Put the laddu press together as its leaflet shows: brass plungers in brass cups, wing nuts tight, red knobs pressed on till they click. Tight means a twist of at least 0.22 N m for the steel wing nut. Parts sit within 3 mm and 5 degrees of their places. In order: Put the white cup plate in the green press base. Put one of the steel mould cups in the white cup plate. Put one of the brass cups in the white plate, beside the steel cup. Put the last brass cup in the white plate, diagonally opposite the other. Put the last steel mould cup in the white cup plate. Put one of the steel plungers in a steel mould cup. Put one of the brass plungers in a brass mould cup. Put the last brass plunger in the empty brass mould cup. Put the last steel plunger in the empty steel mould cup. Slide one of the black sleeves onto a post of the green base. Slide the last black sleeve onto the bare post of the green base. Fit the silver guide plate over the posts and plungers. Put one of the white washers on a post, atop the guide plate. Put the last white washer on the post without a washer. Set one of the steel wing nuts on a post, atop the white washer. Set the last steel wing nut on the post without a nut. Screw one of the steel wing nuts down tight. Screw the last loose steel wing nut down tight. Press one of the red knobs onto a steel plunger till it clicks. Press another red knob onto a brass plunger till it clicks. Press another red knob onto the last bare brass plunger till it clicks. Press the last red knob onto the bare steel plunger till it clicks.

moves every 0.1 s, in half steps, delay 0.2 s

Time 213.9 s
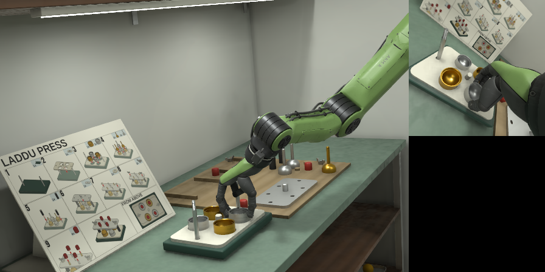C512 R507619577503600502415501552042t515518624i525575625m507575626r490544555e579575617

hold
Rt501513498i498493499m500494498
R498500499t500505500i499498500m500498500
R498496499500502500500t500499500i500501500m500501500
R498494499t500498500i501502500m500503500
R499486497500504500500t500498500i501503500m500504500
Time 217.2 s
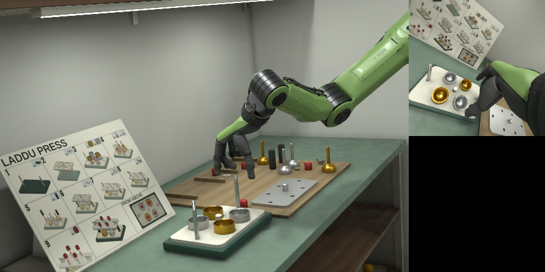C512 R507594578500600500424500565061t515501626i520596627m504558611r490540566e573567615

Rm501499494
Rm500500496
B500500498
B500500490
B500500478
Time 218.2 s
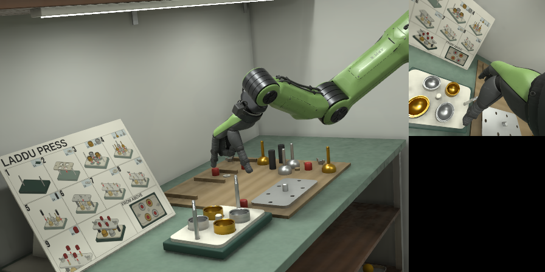C512 R504594594500600500431500572071t515488623i516604624m506543575r490540566e573567626

B500500425
B500500420
B500500419
B500500419
R502498500 B500500421
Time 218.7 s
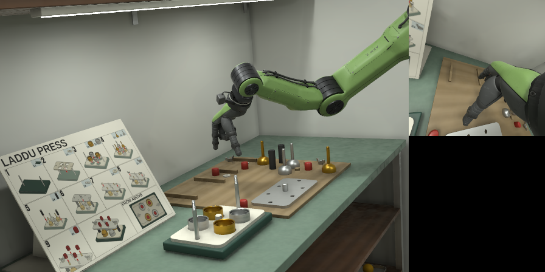C512 R505594642500600500452500588071t515488623i516604624m506543575r490540566e580567654

B500500423
B500500428
B500500436
B500500444
R499500498 B500500453
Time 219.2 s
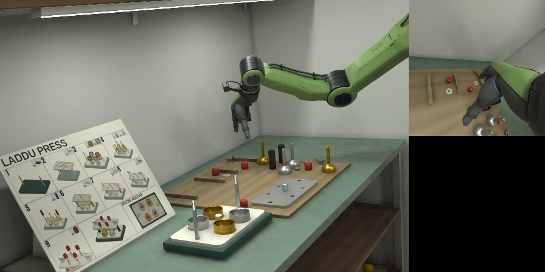C512 R520594693500600500479500598071t515488623i516604624m506543575r490540566e596567683

B500500463
R499500498 B500500474
B500500486
R500500496
hold
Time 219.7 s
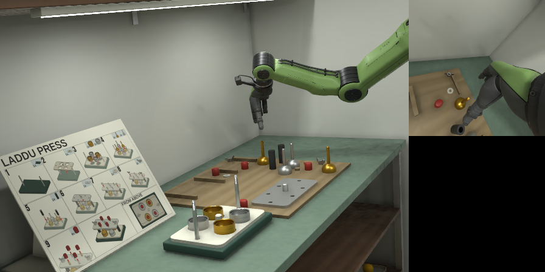C512 R534594717500600500494500600071t515488623i516604624m506543575r490540566e608567697

hold
hold
hold
R502492495t500512502i500492501
R505486487t500516502i500488501
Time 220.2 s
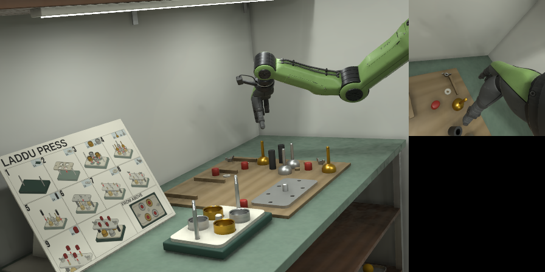C512 R536594719500600500495500600071t515488623i516604624m506543575r490540566e608567697

R511484474500496500500t500513501i500489500
R515490463502488499500i500493499
R518494456504478500500i500491499
R520496448506468500500t499502498i499488500
R525496431506458500500t499509500i499488500
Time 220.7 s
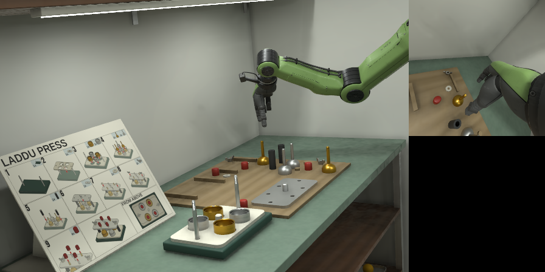C512 R537591714500600501491499600047t515505626i516590626m506543575r490540566e609568697

R533500413507450501500t500512500i500488500
R538504404503450501500t500511500i500488500
R537510407498458501500t500509500i500494500
R526524428492476497500t500509500i500494500
R514534455490492496500t501510500
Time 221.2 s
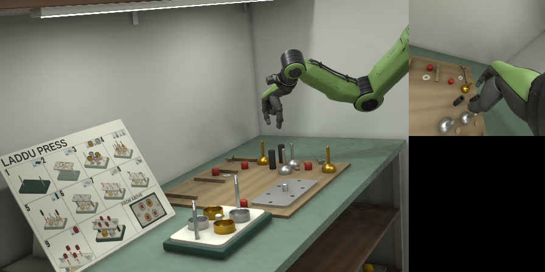C512 R545591696498600506455493589027t515515625i515572626m506543575r490540566e619577697

R503532477491502495500t500502499i500494499m500500499
R501526491494506496500t501507498i501490497m500500498r500500498
Rt500501500i500498500m500501500r500499500
Rt500507499i500495499m500500499r500500499
Rt500512497i501491497m500500497r500500497
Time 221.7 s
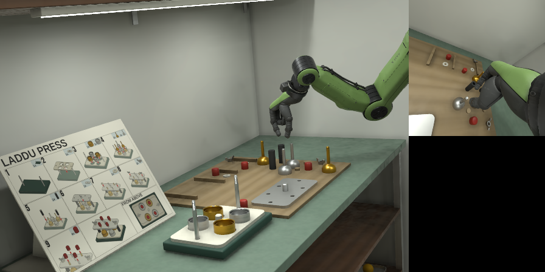C512 R549598685500600500447500585012t515526624i516562624m506543573r490540566e623582692

Rt499500501i499504501m500500501r500500501
Rt500496502r500500502
Rt500494502
R500500500
hold
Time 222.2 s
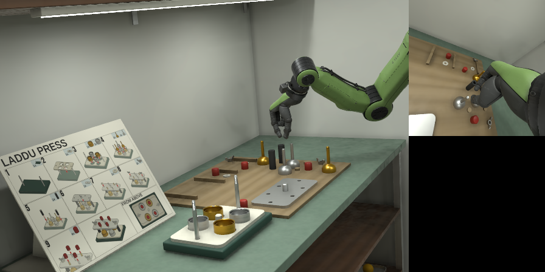C512 R549598685500600500448500585004t515532623i516560624m506543573r490540565e623582692

R500502500i500501500
R500508500500498500500
R500516500
R499530498500494500500
R499544498501490502500
R500552500501486502500
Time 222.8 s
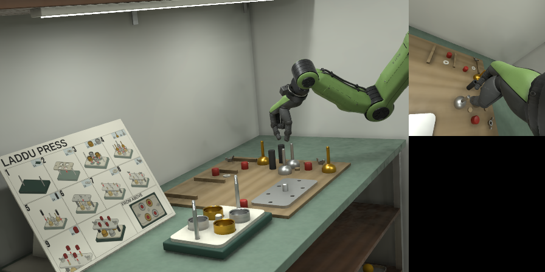C512 R549601685500600500447500585010t515529624i515565625m506544574r490540566e624583692

R502550499500488500500
R501536497500490500500
R499524498
hold
R500504500
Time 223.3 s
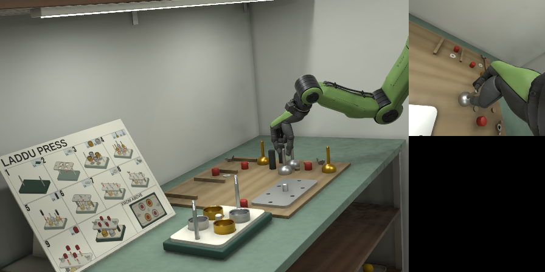C512 R549612685500600500438500579010t515529624i515565626m506544574r490540566e630586692

hold
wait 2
Rt500505500i501495500
hold
Rt500505500i500494500
Rt500505500i500495500
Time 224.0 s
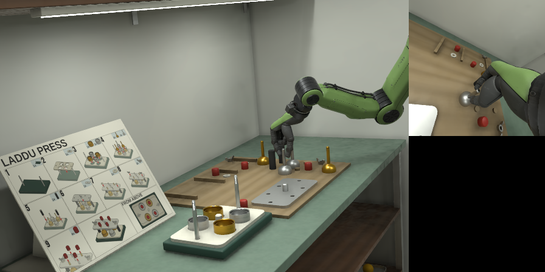C512 R549613685500600500438500579007t515531624i516562626m506544574r490540566e631586692

Rt500504500i500495500
Rt499500500i501494500
Rt500504499i501496499
Rt501510497i502490496m500500498r500500498
Rt502517494i503486493m500500497r500500497
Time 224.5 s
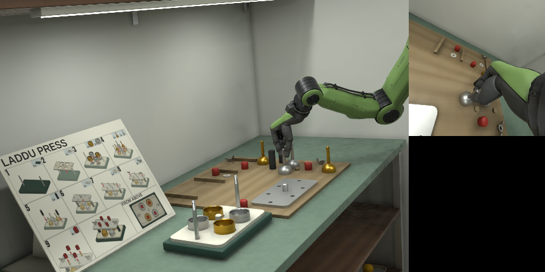C512 R549613685500600500438500579001t515534625i516557627m506544574r490540566e631586692

Rt502517494i502485494m500500497r500500497
Rt502517494m500500497r500500497
Ri502484494m500500497r500500497
Rm500500497r500500497
Rm500500497r500500497
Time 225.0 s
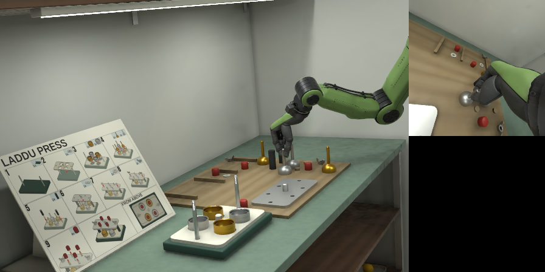C512 R549613685500600500438500579000t515536624i516556626m506544570r490540562e631586692

hold
R499494498m500500497r500501497
R499484498500502500500
R492468497500504500500m500500497
R482450492r500501499
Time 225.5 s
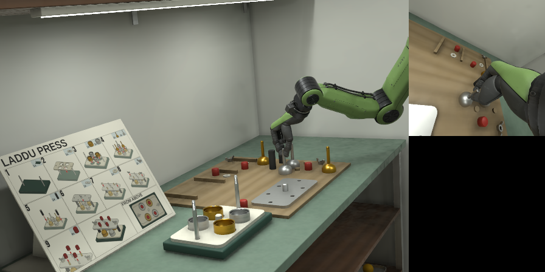C512 R549613685500600500438500579000t515536624i517556626m506544566r490541557e631586692

R459444485500492500500
R426450474500476500500m500501499r500502499
R401462465500464500500
R384474460500458500500
R376484457501458502500
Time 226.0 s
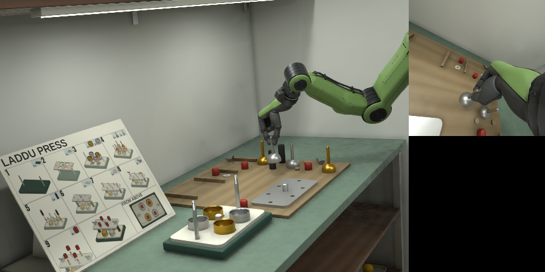C512 R540602682500600500434500575000t515536624i517556626m506544563r490543556e621583688

R373490455501460502500
R375494455501462502500
R380496457501466502500
R388496460500470504500
R404496467500474504500
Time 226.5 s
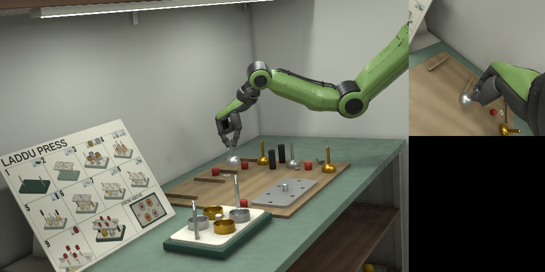C512 R505598670501600500410501543000t515536624i517556626m506545563r490544555e599574671

R424498473501478502500
R447498481501484502500
R466498486499490503500
R482500492499494503500
R490498498
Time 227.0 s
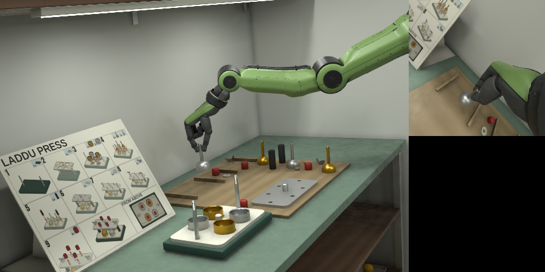C512 R486598663501600500403501526000t515537624i517556626m506545563r490544555e583553659

hold
hold
Rt503516495
hold
hold
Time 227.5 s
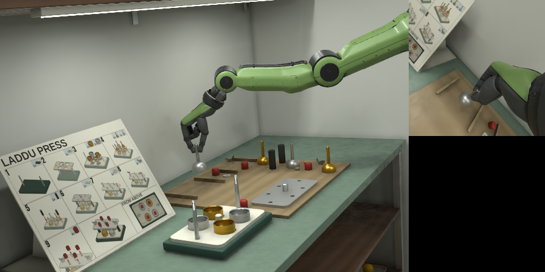C512 R483598662500600500403500523000t515537624i517556626m506545563r490544555e580548658

hold
R501498502
hold
hold
hold
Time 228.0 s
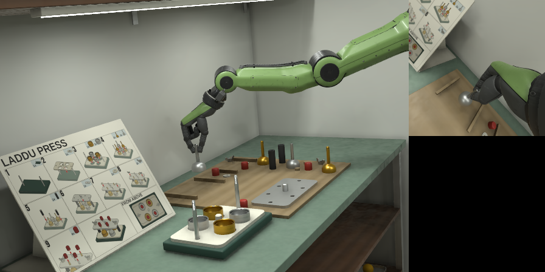C512 R483598662500600500403500523000t517537625i517556626m506545563r490544555e580548658

B500500502
B500500513
B500500529
R500498496 B500500546
R500498494 B500500558
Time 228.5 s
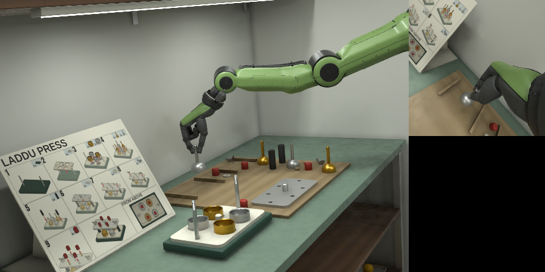C512 R482598658500600499402500521000t517537625i517556626m506545563r490544555e580548657

R500498494 B500500567
B500500572
B500500573
B500500569
B500500561
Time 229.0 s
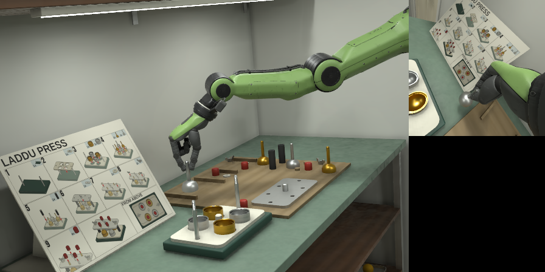C512 R477598609500600499400500498000t517537625i517556626m506545563r490544555e573548633

Rt500515494 B500500550
B500500536
R500498504 B500500520
hold
R500498504
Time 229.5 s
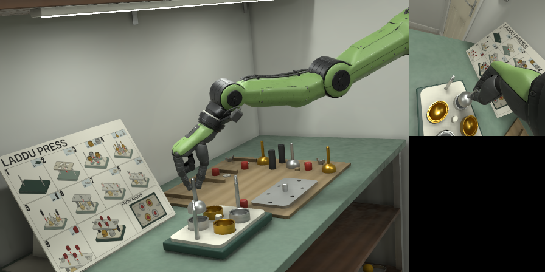C512 R482598570500600500402500480000t516537624i517556626m506545563r490544555e572548609

R500498502
R500498500
hold
hold
hold
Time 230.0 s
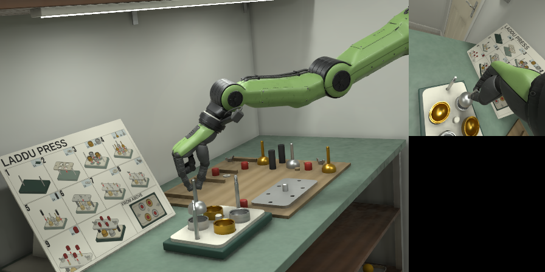C512 R482598570500600500402500479000t516537624i517556626m506545563r490544555e572548608

R500490500
R500486500
R500492506500502500500
R501506512500504500500
R501514512
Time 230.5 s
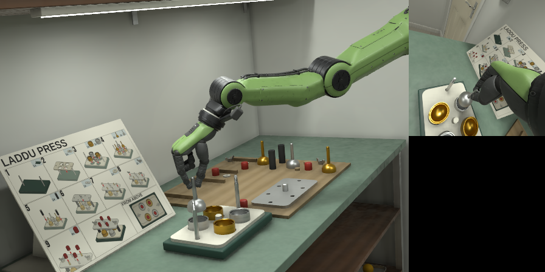C512 R482596571500600500402500480000t516537624i517556626m506545563r490544555e572548608

R502514504
R500508500
hold
hold
R502498500
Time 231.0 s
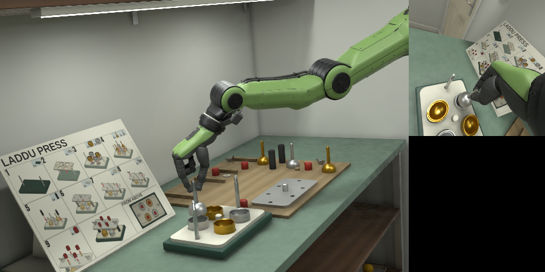C512 R482599572500600500402500481000t516537624i517556626m506545563r490544555e572549609

hold
hold
hold
hold
hold
R502498498
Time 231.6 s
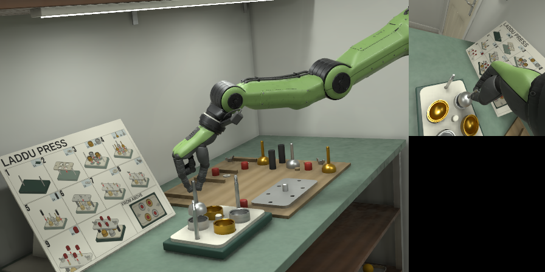C512 R482599572500600500402500481000t516537624i517556626m506545563r490544555e572549609

hold
hold
hold
R500500500
R500504498500500502500
R502506498
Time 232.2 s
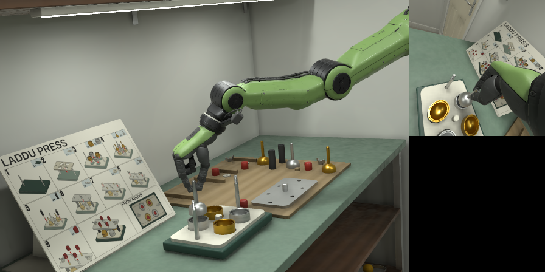C512 R482599572500600500402500481000t516537624i517556626m506545563r490544555e572549609

R504508498500498504500
R502506500
R502508500500500502500
R500508500
R500508500500500502500
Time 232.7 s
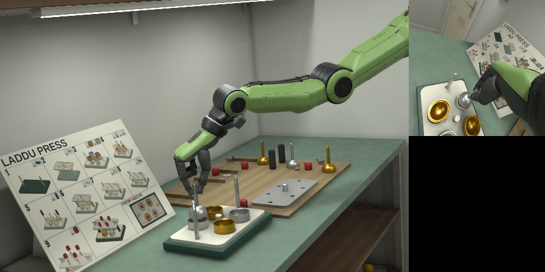C512 R482601572498600500402498480000t516537624i517556626m506545563r490544555e573552610

R500506498
R502508500
R502508500500500500500
R500508500
R500506498
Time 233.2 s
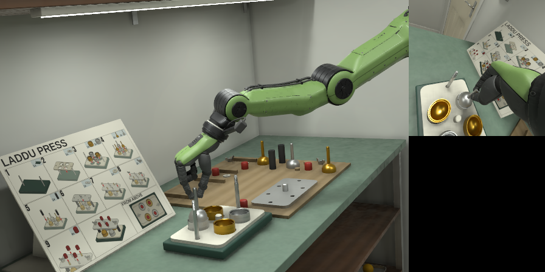C512 R482603572497600499402497480000t516537624i517556626m506545563r490544555e574553610

hold
hold
hold
R500502500t500507498i501491497
R500500500t500501500i500501500
R500498500t500499500i500502500
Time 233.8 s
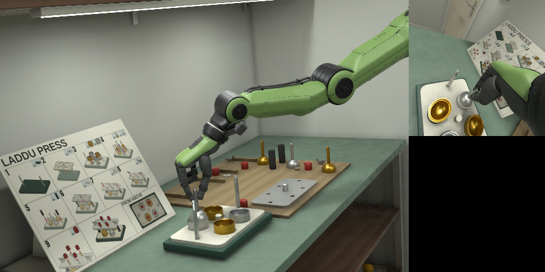C512 R482604572497600499402497480000t516536624i516556626m506545563r490544555e574553610

R500494500t500498500i500503500
R500486500t500496500i500503500
R500478500t500493500i499507500m500500502r500499502
R502468500t500495500m500501504r500499505
R506462502500502500500m500499507r500499505
R516468507500504500500m500499504r500499505
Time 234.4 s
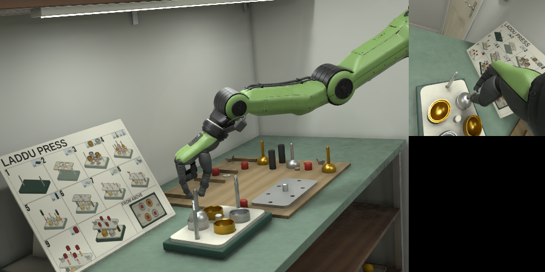C512 R482602572497600499402497480006t516531624i516561626m506545564r490543556e574553610

R532480511500506498500m500498505r500499505
R553486516500508498500t499500500m500499504r500499504
R573488523500510500500r500499503
R591492530500510498500m500500502
R603494535500510498500m500501502
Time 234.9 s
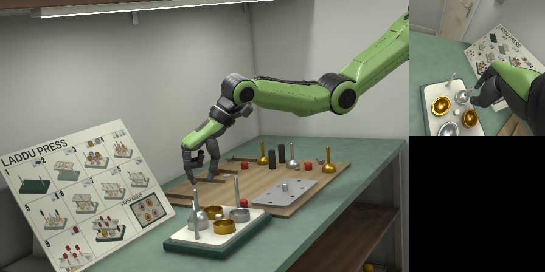C512 R489595574497600499401497485010t515529624i516566626m506543572r490541564e577562614

R612496537502508498500
R620498540502508496500
R622500540
R624502540500506496500
R624502540
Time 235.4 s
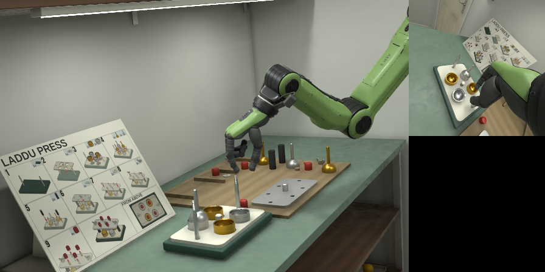C512 R516593584497600500400497493011t515529624i516566626m506544574r490541566e590581629

R624502540
R618504537502498496500
R611508535502494496500
R593512530502494496500
R575514523500494496500
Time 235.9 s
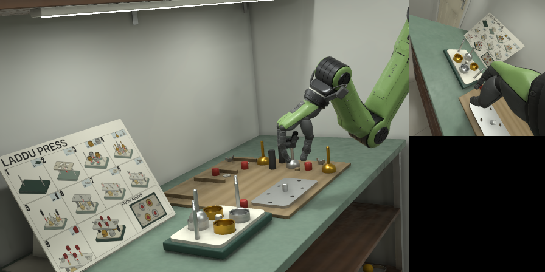C512 R548593594498600500400498495011t515529624i516566626m506544575r490541566e606591644

R549514514500494498500
R528516507500494498500
R512512501
hold
hold
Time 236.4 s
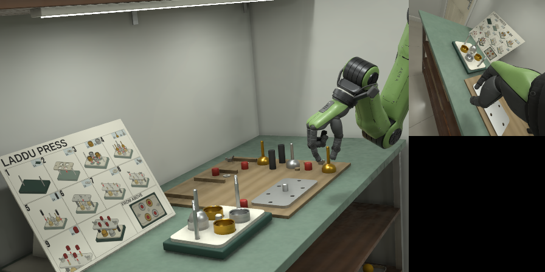C512 R565596600500600500401500489011t515529624i516566626m506544575r490541566e617595653

hold
hold
hold
R498500502
hold
hold
